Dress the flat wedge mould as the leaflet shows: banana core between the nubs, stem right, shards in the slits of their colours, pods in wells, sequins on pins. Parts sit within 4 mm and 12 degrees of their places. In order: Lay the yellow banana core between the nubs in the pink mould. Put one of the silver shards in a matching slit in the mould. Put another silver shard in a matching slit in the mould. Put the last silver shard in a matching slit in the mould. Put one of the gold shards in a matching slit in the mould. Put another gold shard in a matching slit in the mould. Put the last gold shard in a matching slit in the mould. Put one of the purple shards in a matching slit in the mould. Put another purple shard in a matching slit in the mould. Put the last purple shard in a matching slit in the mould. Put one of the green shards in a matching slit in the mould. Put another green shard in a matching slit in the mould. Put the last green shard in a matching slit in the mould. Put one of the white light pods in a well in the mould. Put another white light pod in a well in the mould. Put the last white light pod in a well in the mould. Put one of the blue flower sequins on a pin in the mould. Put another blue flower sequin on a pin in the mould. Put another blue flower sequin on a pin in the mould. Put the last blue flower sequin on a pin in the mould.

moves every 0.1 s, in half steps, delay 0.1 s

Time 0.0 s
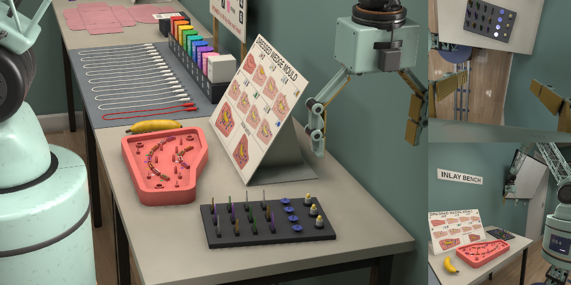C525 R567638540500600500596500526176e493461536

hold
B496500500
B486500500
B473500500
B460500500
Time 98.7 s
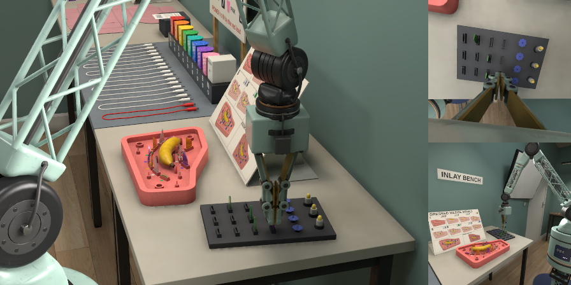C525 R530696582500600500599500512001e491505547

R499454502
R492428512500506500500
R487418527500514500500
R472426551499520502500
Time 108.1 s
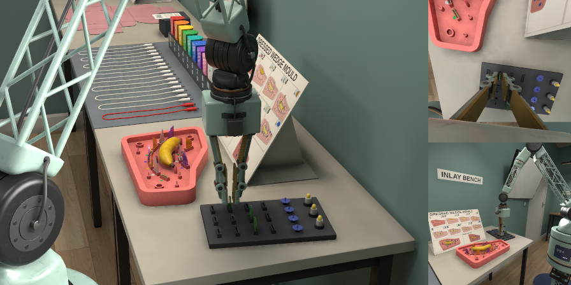C525 R508696604500600500599500512011e476505562

hold
hold
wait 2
R500480500
R499458502500498500500
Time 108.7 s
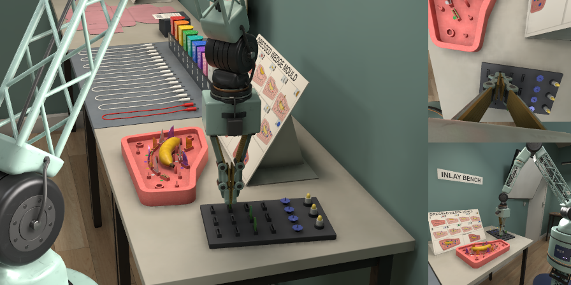C525 R508696604500600500599500512001e476505562

R493432505500490500500
R483422516500480500500
R462428530499472502500
R445446548497468501500
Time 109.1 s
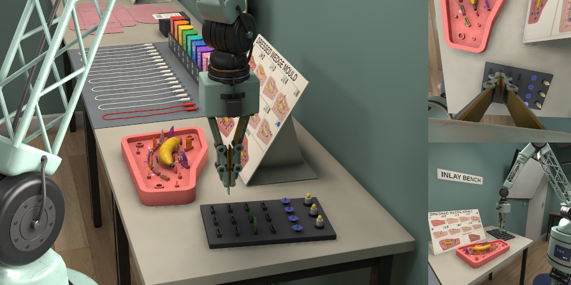C525 R506683606500600501598499520001e469498554

R431468562497466501500
R425484565499466502500
R425496565501466503500
R424500567503464504500
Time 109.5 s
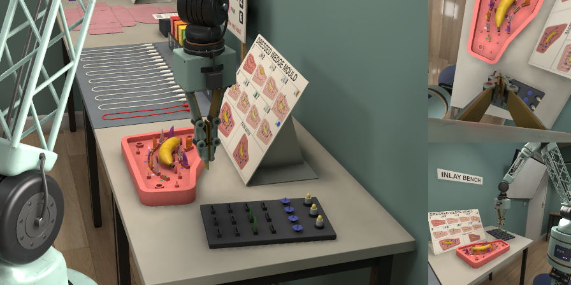C525 R492674617502600499590499543001e457495556

R424502567503464504500
R425504565503468504500
R434512556503476504500
R448522546503484504500
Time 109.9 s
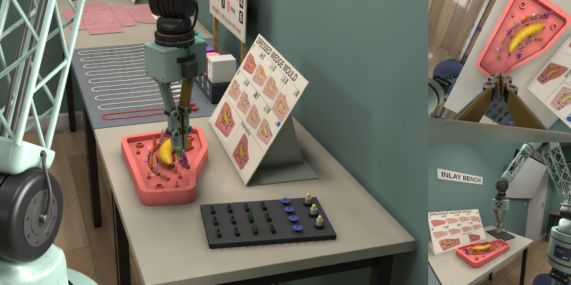C525 R476674631502600499577500564001e448497564

R469526527
R486526511503498504500
R496518503
R500510500
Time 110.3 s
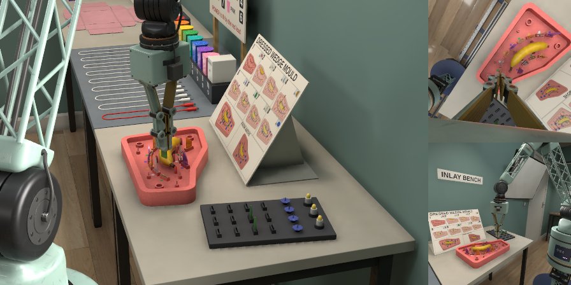C525 R469679638501600499572500570001e445501570

hold
R500502500
hold
hold
R500516500
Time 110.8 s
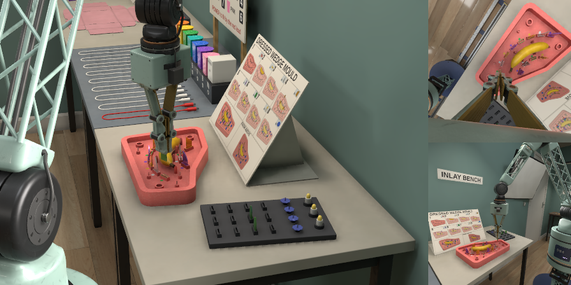C525 R468680638500600500572500570001e446501571

R500532500
R502542501
R500540500
R500532500
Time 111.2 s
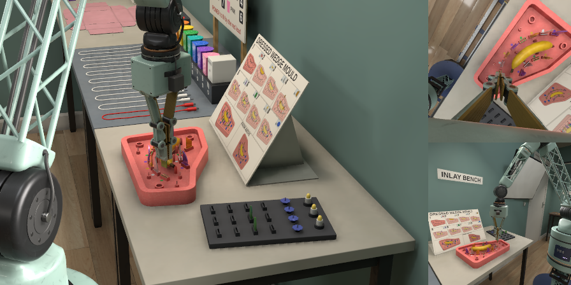C525 R469686638500600499572501570001e447504575

R500522500
R500514500
R500512500
R500512500
